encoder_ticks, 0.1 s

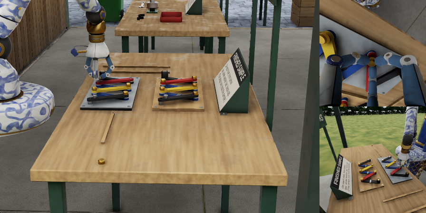R joints -29 27 20 115 -14 39 -30, 349 293 902, 0 0 -100, 4 100 0, 13, tips 0 -15 132, 11 7 132, -13 7 132. Torso joints 538. Base. Camera 666 -1667 1491, -4 94 -34, 100 4 0
1720,2361,2274,3361,1887,2496,1706,13,0,-15,132,11,7,132,-13,7,132,538,0,0,2048

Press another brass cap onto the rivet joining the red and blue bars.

1718,2368,2271,3362,1883,2487,1709,0,0,4,116,-14,-7,105,13,-9,104,538,0,0,2048
